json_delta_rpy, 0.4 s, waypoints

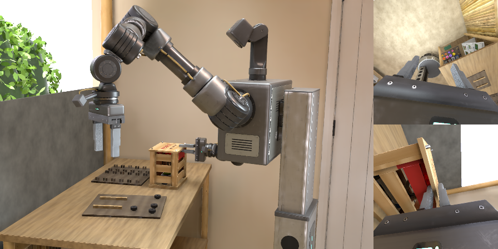R 511 -352 185, 98 19 1, -1 0 100, 14. L 279 611 383, -1 0 -100, 89 -46 0, 80. Base. Camera -362 1524 618, 41 -90 -15, -91 -41 2

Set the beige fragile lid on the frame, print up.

{"right": {"position": {"x": -32.6, "y": -1.9, "z": 10.0}, "rotation": {"roll": -0.3, "pitch": 1.6, "yaw": 1.5}}, "left": {"position": {"x": 0.7, "y": -0.1, "z": 0.0}}, "base": {"forward": -0.2, "left": 0.0, "turn_left": 0.0}}
